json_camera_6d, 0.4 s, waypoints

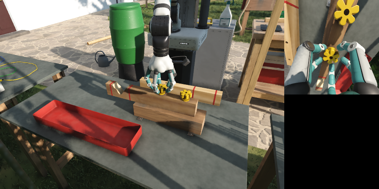R 83 -35 767, 6 82 56, -91 28 -31, 56, tips 0 -36 146, 35 -11 147, 21 29 146, -21 29 147, -35 -11 146. Base. Camera 584, -6 -83 -56
{"arm": {"position": [0.083, -0.035, 0.767], "rotation": [0.417, 0.491, -0.765, -0.906, 0.284, -0.312], "gripper": 0.056, "thumb": [0.000, -0.036, 0.146], "index": [0.035, -0.011, 0.147], "middle": [0.021, 0.029, 0.146], "ring": [-0.021, 0.029, 0.147], "little": [-0.035, -0.011, 0.146]}, "base": [0.000, 0.000, 0.000]}

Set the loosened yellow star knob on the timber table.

{"arm": {"position": [0.083, -0.035, 0.767], "rotation": [-0.053, 0.565, -0.823, -0.997, 0.021, 0.078], "gripper": 0.043, "thumb": [0.000, -0.029, 0.146], "index": [0.026, -0.008, 0.147], "middle": [0.017, 0.023, 0.146], "ring": [-0.016, 0.023, 0.147], "little": [-0.028, -0.009, 0.146]}, "base": [0.000, 0.000, 0.000]}
